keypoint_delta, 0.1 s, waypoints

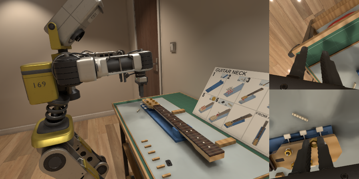R 22 291 962, -1 100 0, -27 0 96, 13. L -109 238 1205, 0 100 1, 88 0 -48, 25. Base. Camera 402, -2 26 97, 100 8 0

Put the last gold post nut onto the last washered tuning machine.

R523496520509500520494500480 L500500500500500500500500500 B500500500
